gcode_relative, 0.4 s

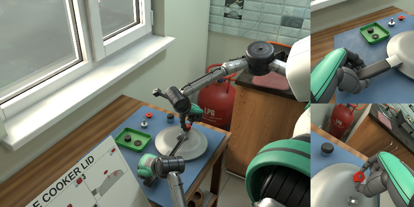R 517 -100 71, 0 0 -100, 0 -100 0, 15, tips 14 26 124, 16 68 125, 6 45 63, -10 42 56, -22 42 51. L 477 146 45, 9 -40 -91, -99 -12 -4, 26, tips 15 -25 124, 21 -66 125, 4 -66 125, -12 -65 121, -28 -64 109. Base. Camera -1 690 819, 54 -62 -56, -76 -64 -3

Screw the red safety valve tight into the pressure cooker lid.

T1 G91 G1 X0.0 Y0.0 Z0.0 A0.0 B0.0 C0.0 S21.5
T1 M100 (thumb) -0.1 -4.4 0.0
T1 M100 (index) -0.3 4.2 0.0
T1 M100 (middle) 0.0 -0.6 8.0
T1 M100 (ring) 0.5 -1.8 8.0
T1 M100 (little) 0.4 -1.9 6.5
T2 G91 G1 X0.0 Y0.0 Z0.0 A0.0 B0.0 C0.0 S11.1
